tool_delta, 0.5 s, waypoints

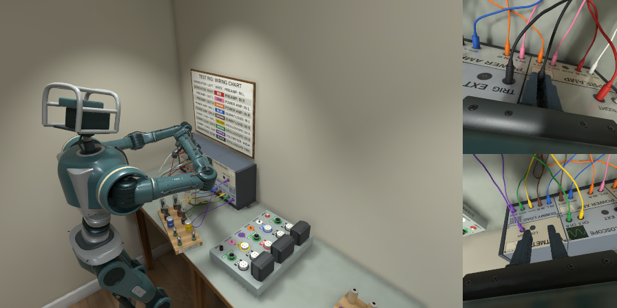R -180 692 1302, 34 90 28, -64 0 77, 28. L -278 807 1593, 5 100 4, -64 0 77, 11. Base. Camera 1779, -1 44 90, 100 2 0

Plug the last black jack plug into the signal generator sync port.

R498500504500501500500 L502499500500497500514 B501500499
